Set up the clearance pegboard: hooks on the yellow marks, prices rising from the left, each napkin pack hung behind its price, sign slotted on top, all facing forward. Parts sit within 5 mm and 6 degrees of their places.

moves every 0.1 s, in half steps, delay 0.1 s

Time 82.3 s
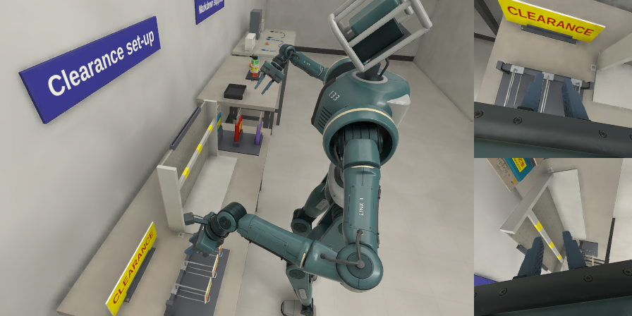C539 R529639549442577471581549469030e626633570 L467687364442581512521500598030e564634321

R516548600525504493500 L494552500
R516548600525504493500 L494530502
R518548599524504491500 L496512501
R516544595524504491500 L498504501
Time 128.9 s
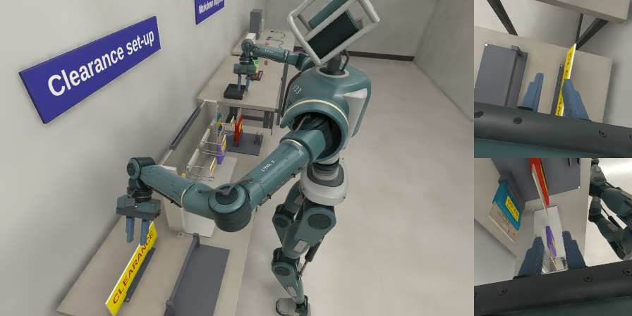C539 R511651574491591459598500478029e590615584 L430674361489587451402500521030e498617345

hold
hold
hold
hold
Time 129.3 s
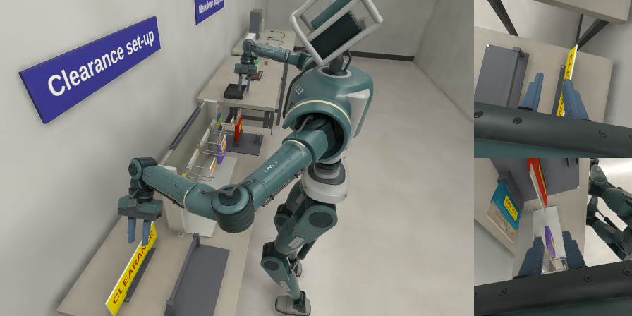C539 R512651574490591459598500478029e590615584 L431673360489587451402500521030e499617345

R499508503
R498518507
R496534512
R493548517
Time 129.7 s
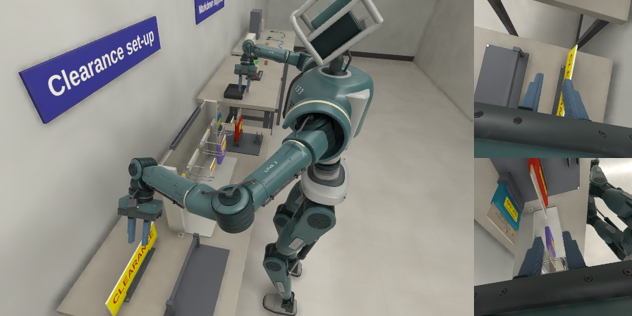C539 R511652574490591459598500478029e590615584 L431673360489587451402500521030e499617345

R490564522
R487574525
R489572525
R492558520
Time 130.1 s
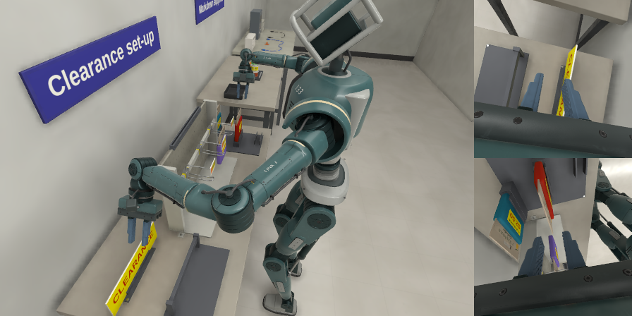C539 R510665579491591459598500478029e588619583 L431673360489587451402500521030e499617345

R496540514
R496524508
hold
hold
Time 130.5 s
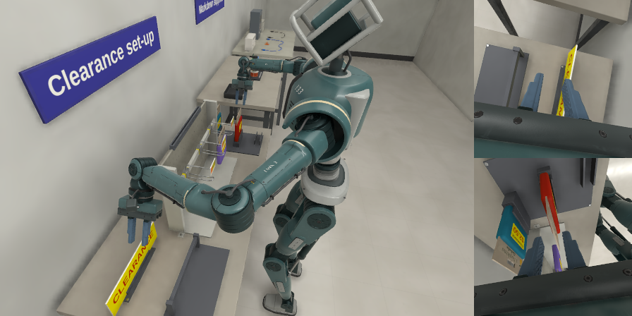C539 R508675582491591459598500478029e586622582 L431673360489587451402500521030e499617345

R500500500
hold
R500502500500500500494
R500510500
R499522498500500500494
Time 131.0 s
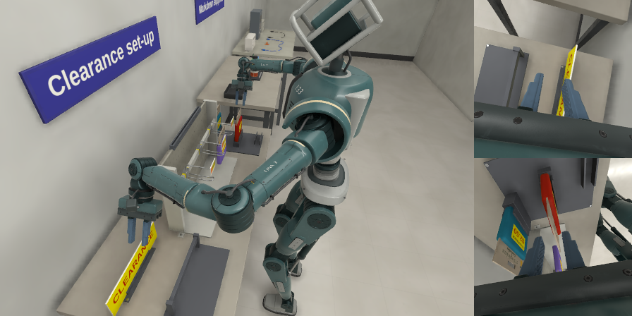C539 R508675582491591459598500478024e586622582 L431673360489587451402500521030e499617345

R501538497
R501546496
R501542496
R499530498
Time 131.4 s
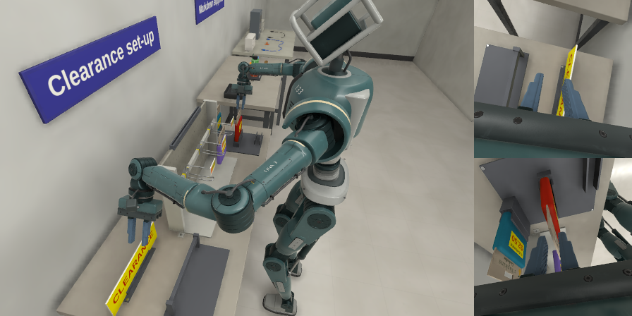C539 R508682582491591459598500478018e585625581 L431673360489587451402500521030e499617345

R500514500
R500504500501500502497
R500500500501500502497
R500500500500500500495
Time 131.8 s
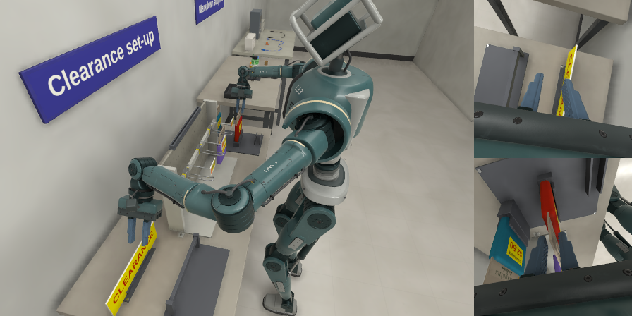C539 R508687581490591460598501478015e585626581 L431673360489587451402500521030e499617345

hold
R500500500500500500497
hold
R500500500500500500497
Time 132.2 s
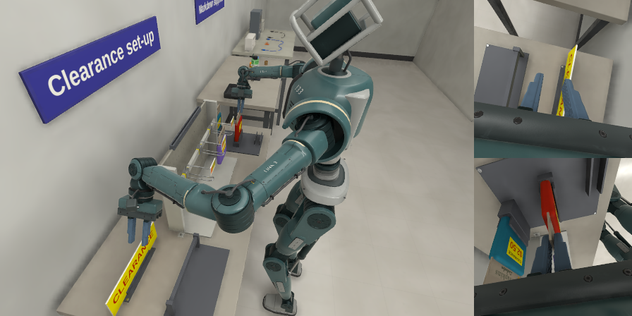C539 R508687581490591460598501478004e585626581 L431673360489587451402500521030e499617345

hold
R500500500
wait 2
R500490500500500500504
R500476500
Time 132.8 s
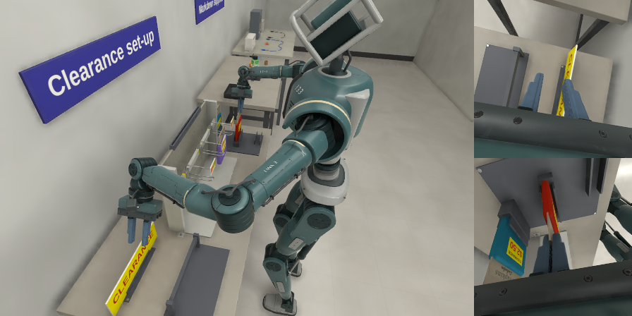C539 R508687581490591460598501478001e585626581 L431673360489587451402500521030e499617345

R500458500
R501446497
R503440489
R507444477
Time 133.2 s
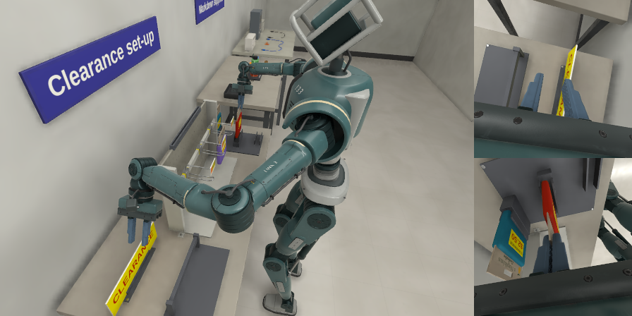C539 R508679581490591460598501478002e586623582 L431673360489587451402500521030e499617345

R517464454
R522484432
R521494411
R517496399
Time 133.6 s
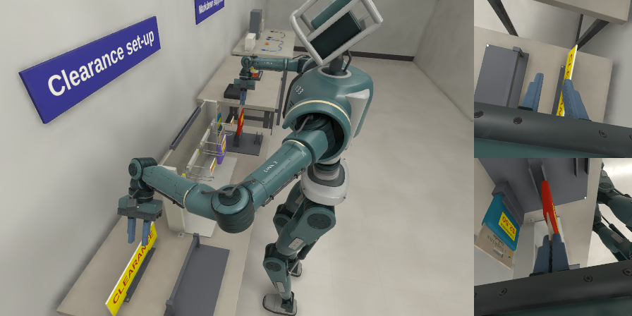C539 R511671572490591460598501478002e592619583 L431673360489587451402500521030e499617345

R512494395499500498500
R507490392
R500490392
R494492392
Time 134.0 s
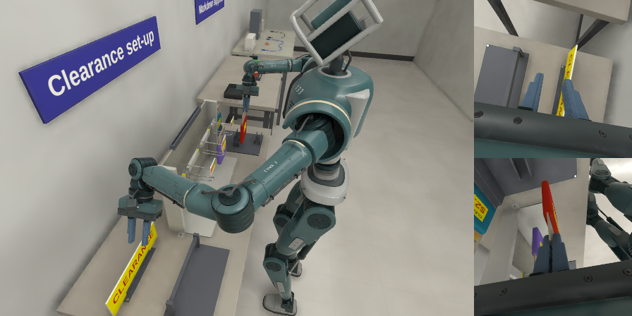C539 R514669550490591460598501478002e594619583 L431673360489587451402500521030e499617345

R489494392
R486494393e444532489
R482496394e434534484
R478498396
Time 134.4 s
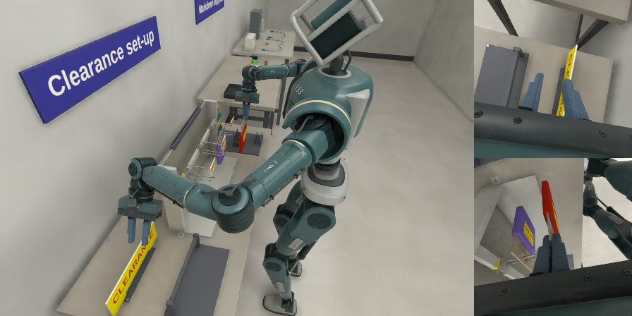C539 R512668526490591460598501478002e585625581 L431673360489587451402500521030e499617345

R476502396
R476502396
R476500394
R476500396
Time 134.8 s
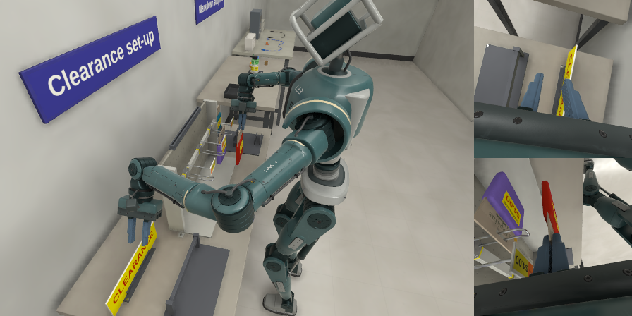C539 R507668503491591460598500478002e567634575 L431673360489587451402500521030e499617345

R474502397
R476502396
R476500394
R476500394
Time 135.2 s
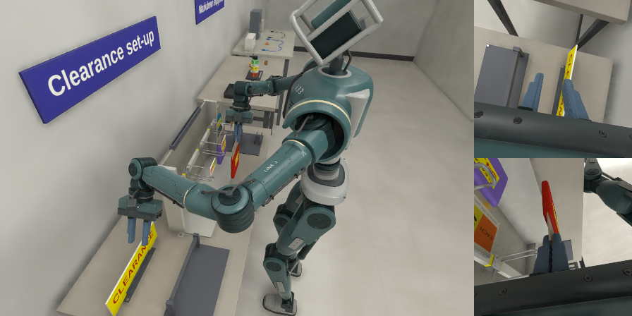C539 R502668480491591460598500478002e549640562 L431673360489587451402500521030e499617345

R474502397
R474502397
R474504397
R475510399
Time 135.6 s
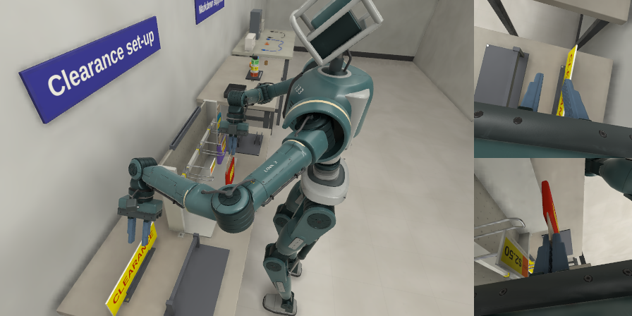C539 R496668458491591460598500478002e534642544 L431673360489587451402500521030e499617345

R476522415
R479530437
R485528461
R489520478
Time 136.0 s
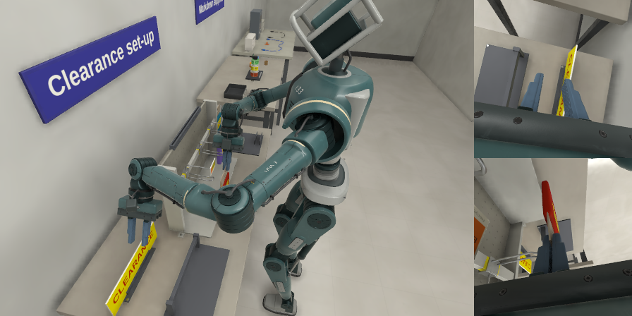C539 R491673439491591460598500478002e527643528 L431673360489587451402500521030e499617345

R495510491
hold
hold
hold
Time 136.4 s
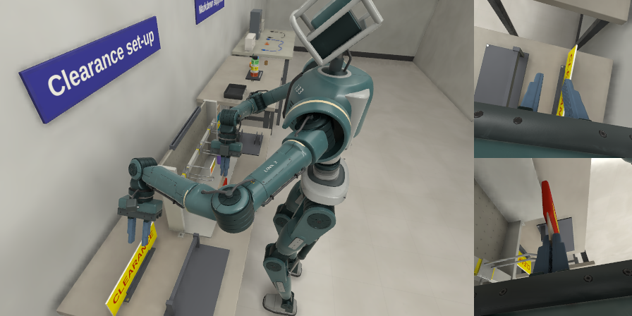C539 R490675436491591460598500478002e526643525 L431673360489587451402500521030e499617345

R490498501
R479496501499500503500
R468496500
R463498504499502503500
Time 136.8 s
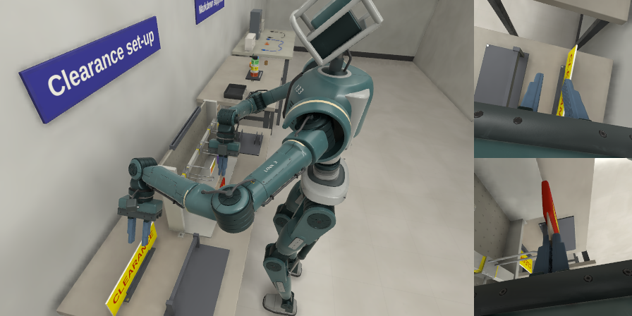C539 R487675436490591459598501478002e526643525 L431673360489587451402500521030e499617345

R464500506
R465504508
R465504508
R466504507
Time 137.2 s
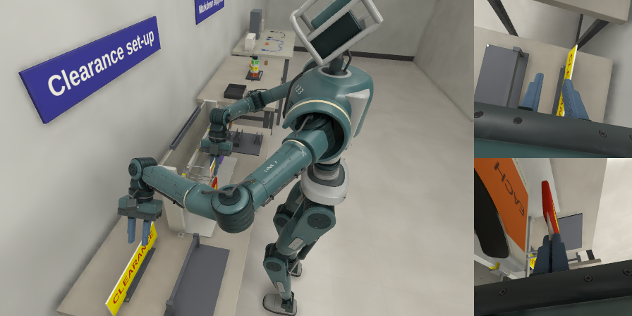C539 R479675437489591459597502478002e524641524 L431673360489587451402500521030e499617345

R466502507
R466502507
R470502506
R478504505
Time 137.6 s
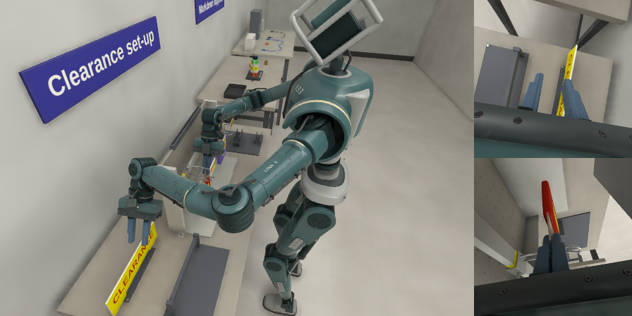C539 R472676439489591459597502478002e523639522 L431673360489587451402500521030e499617345

R488502502
hold
hold
hold
R501502502500500500522
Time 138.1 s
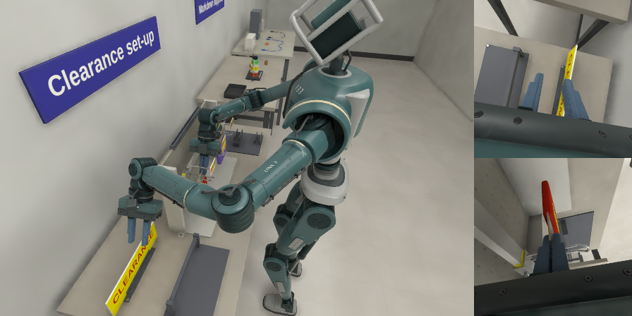C539 R470676439489591459597502478002e522638521 L431673360489587451402500521030e499617345

hold
hold
hold
hold
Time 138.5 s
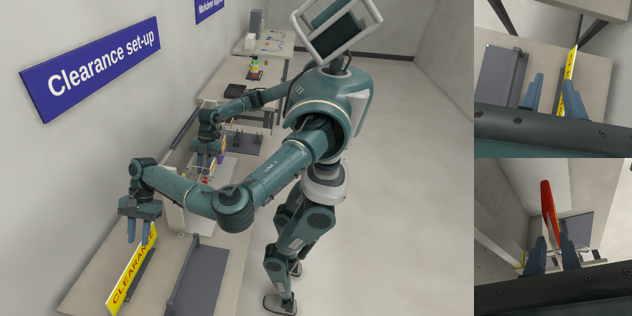C539 R470676439489590459597502478024e522639521 L431673360489587451402500521030e499617345

hold
R501494502
R501486504
R503470508
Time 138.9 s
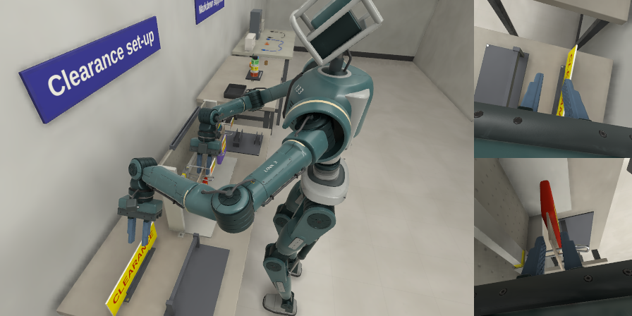C539 R470676440489591459597502477024e522638521 L431673360489587451402500521030e499617345

R507452515
R513434525e497482524
R519422538e499480534
R525428555500498500506
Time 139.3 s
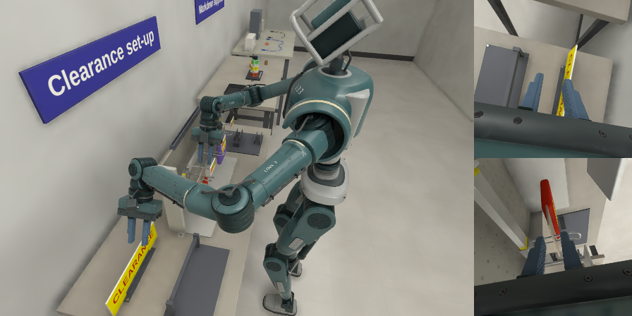C539 R472664444488590459597502477024e522635525 L431673360489587451402500521030e499617345

R525446576
R526470590
R524488599
R523498602
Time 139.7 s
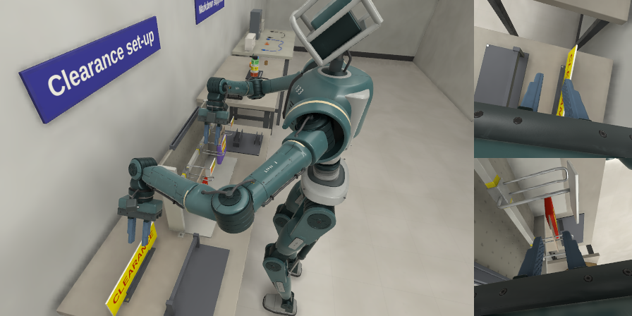C539 R478654461488590459598502478030e525632538 L431673360489587451402500521030e499617345

R523500602
R523500602501500497500
R521500603
R521500603e559500558
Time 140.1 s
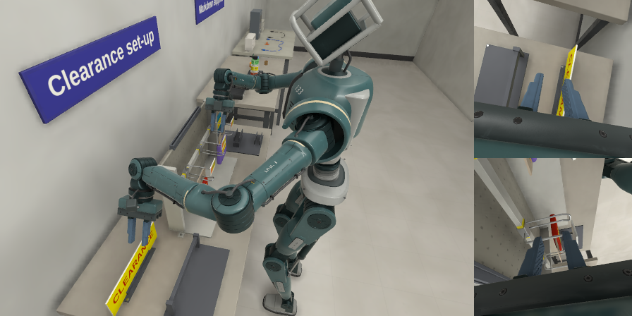C539 R482654483489590459597502478030e536633554 L431673360489587451402500521030e499617345

R523500602e562500553
R523498602
R523498600
R521498601
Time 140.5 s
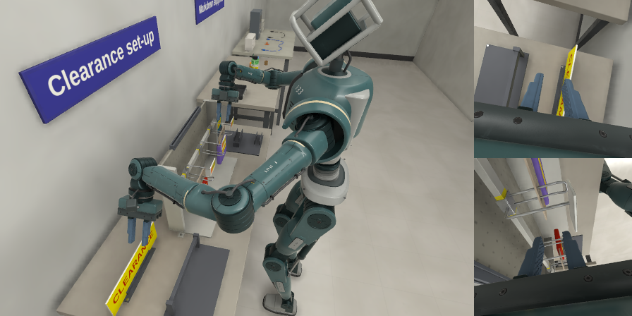C539 R487654505489590459597502478030e550632567 L431673360489587451402500521030e499617345

R521500603
R521500603
R521498603
R519500601501498497500
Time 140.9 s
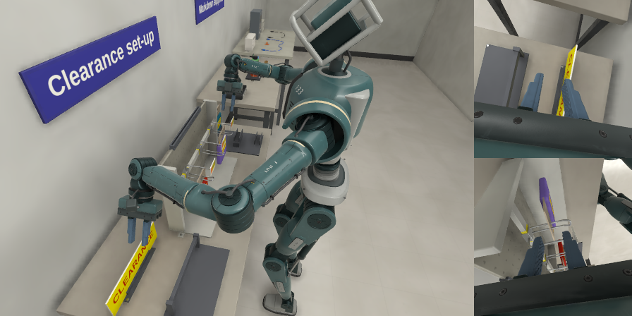C539 R492653527489590459598502478030e563629575 L431673360489587451402500521030e499617345

R513500603
R500502603
R487506601500500500500
R469508597
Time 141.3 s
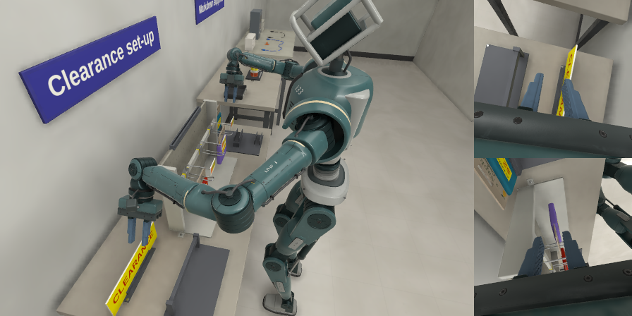C539 R494654550490591459598501479030e571625579 L431673360489587451402500521030e499617345

R453510594
R446518585
R444524578
R453534562
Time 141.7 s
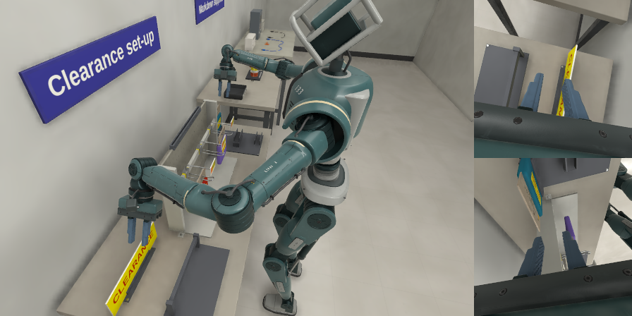C539 R484657569491590458598500479030e564623577 L431673360489587451402500521030e499617345

R467548540
R480548521
R490538509
R496522501501502502500
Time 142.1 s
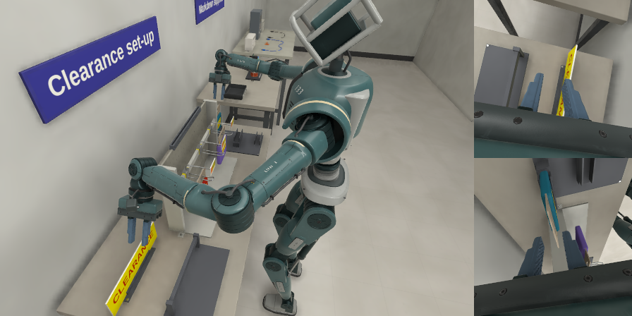C539 R478666577491591459598500479030e554623573 L431673360489587451402500521030e499617345

hold
R500500500
hold
hold
R500510500500500500494
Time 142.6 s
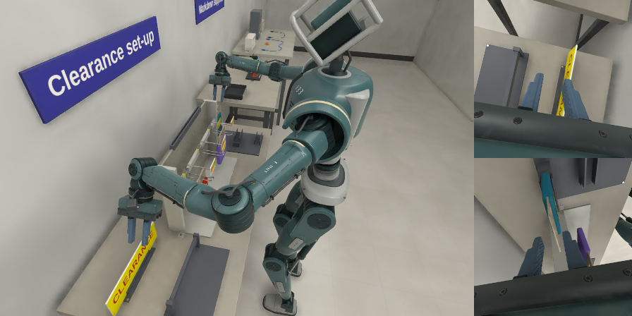C539 R478667577490591459598501478030e554624573 L431673360489587451402500521030e499617345

R501522497
R501538496502500499494
R501548496
R501542497
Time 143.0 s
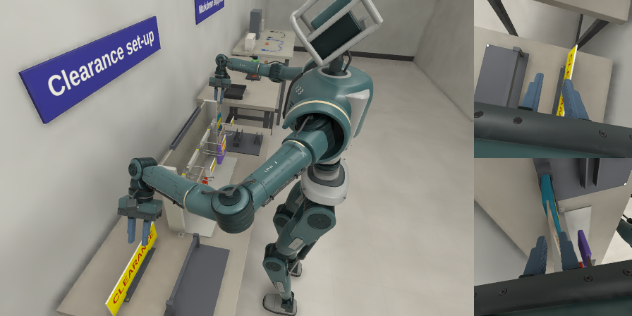C539 R478672577490591459598501478018e554626572 L431673360489587451402500521030e499617345

R502530499
R500514500
hold
R499500498501500497497
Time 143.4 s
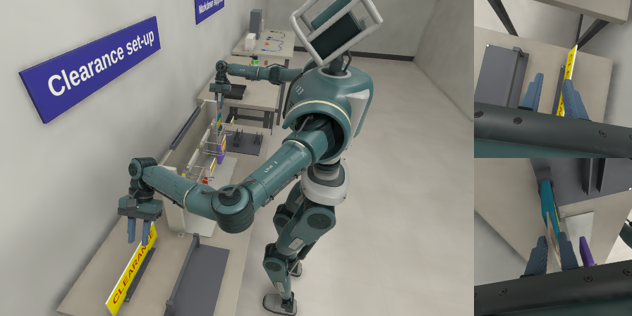C539 R479679577490591460598501478018e555628571 L431673360489587451402500521030e499617345

R499500498499500498494
R500500500500500500495
R501500502500500500496
hold
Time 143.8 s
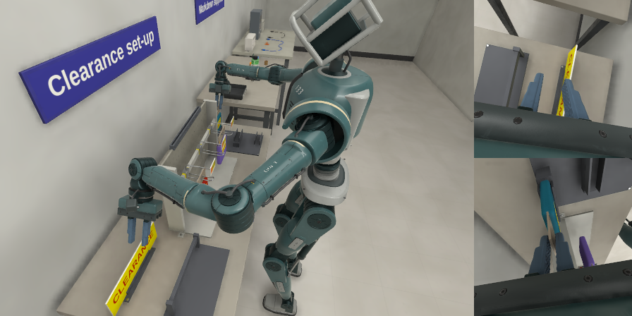C539 R478679576491591460598500478010e554628571 L431673360489587451402500521030e499617345

R499500498500500500497
hold
hold
hold
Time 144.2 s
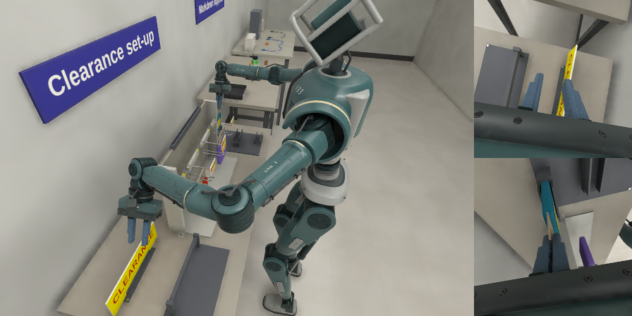C539 R478679576491591460598500478002e554628571 L431673360489587451402500521030e499617345

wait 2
R500490500
R500478500
R500460500
R502448499
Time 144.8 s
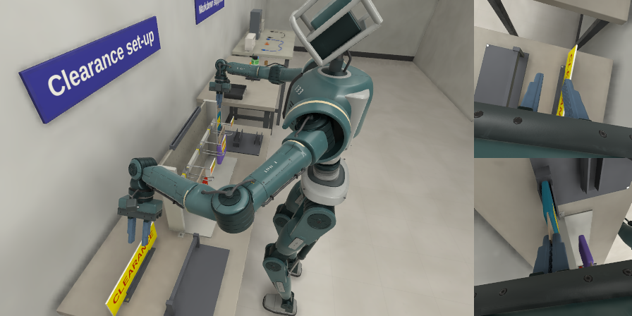C539 R478676576491591460598500478002e554627572 L431673360489587451402500521030e499617345

R509444495
R520448489
R539466477
R560488465
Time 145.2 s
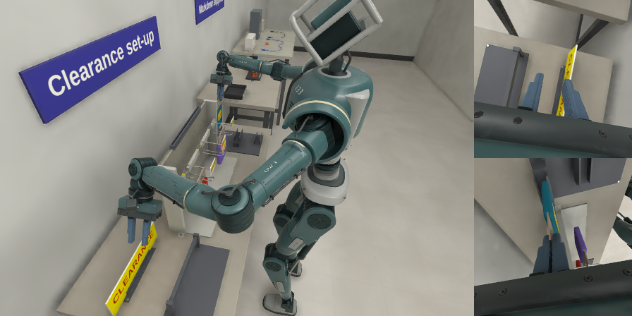C539 R481664575491591460598501478002e557624574 L431673360489587451402500521030e499617345

R578504455
R586510448
R587512439
R584512434
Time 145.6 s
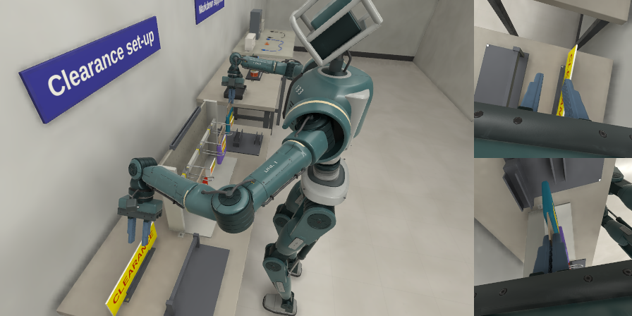C539 R498665565490591460598501478002e575625580 L431673360489587451402500521030e499617345

R574510425
R560508415
R538504403499500498500
R517500398
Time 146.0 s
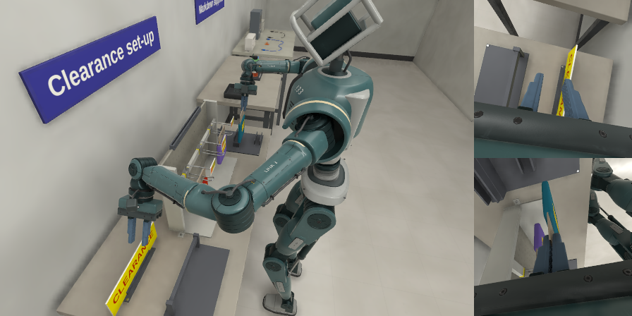C539 R512667548490591460597501478002e592621582 L431673360489587451402500521030e499617345

R499500395
R491500396
R485502398
R481502399
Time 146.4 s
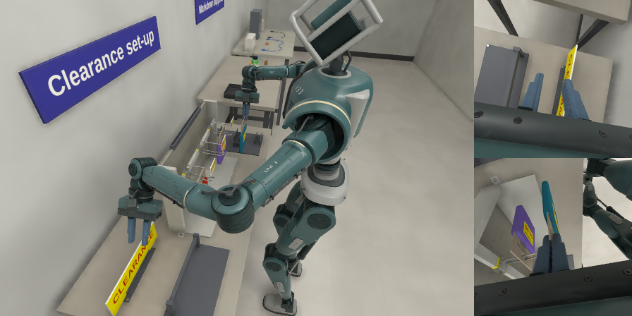C539 R512667525491591460597500478002e586626581 L431673360489587451402500521030e499617345

R477502398
R475502399
R473502399
R474504401
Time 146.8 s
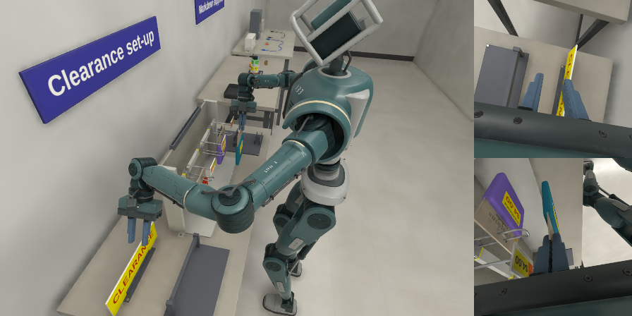C539 R507668503491591460597500478002e570636574 L431673360489587451402500521030e499617345

R474506401
R475512405
R478522421
R481530441
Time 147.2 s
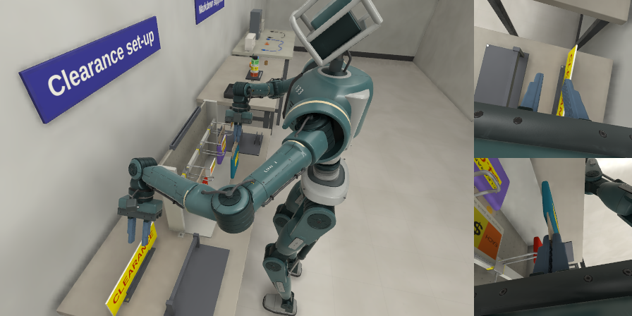C539 R501670482491591460598500478002e552643562 L431673360489587451402500521030e499617345

R486526463
R491518478
hold
R499502498
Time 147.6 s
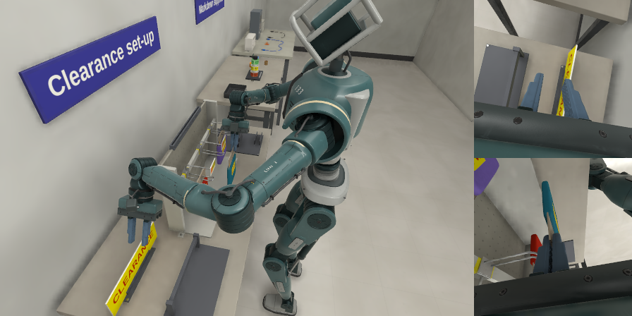C539 R499675475491591460598500478002e547646555 L431673360489587451402500521030e499617345

hold
hold
R490500501
R478500503499500503500
R468498504
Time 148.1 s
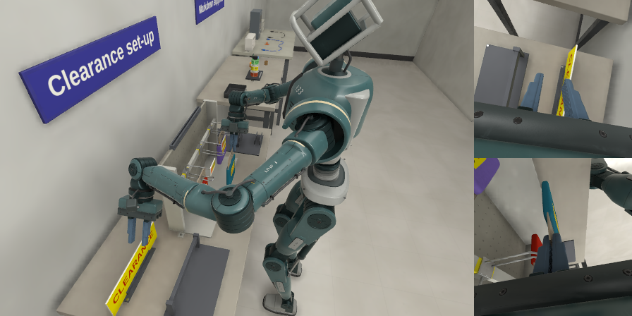C539 R497675475491591460598500478002e547646555 L431673360489587451402500521030e499617345

R462498506501500502500
R462500506
R464504506
R466506507
